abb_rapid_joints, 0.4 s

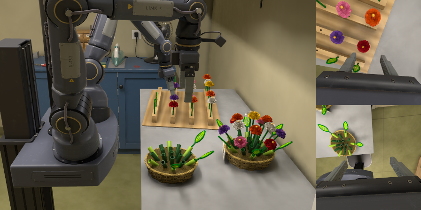R joints 0 6 16 95 -21 86 19, 389 -216 1204, 0 0 -100, 0 -100 0, 110. L joints 2 19 -30 111 -7 31 -19, 415 403 984, 21 4 -98, 12 -99 -1, 62. Torso joints 582. Base. Camera 256 -1080 1512, 6 92 -38, 100 -6 2
T_ROB_R: MoveAbsJ [-0.3,5.6,15.8,94.7,-20.8,86.0,18.8], vmax, fine, tool0;
T_ROB_R: g_MoveTo 110.0;
T_ROB_L: MoveAbsJ [2.4,18.9,-29.6,111.0,-7.2,30.9,-18.9], vmax, fine, tool0;
T_ROB_L: g_MoveTo 61.6;
Set_torso [581.9];
Set_base [0.0,0.0,0.0];

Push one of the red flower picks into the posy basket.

T_ROB_R: MoveAbsJ [-0.4,5.5,15.8,94.7,-20.8,86.0,18.8], vmax, fine, tool0;
T_ROB_L: MoveAbsJ [11.0,24.4,-25.7,107.7,-1.6,28.3,-26.5], vmax, fine, tool0;
Set_base [0.1,0.1,0.0];
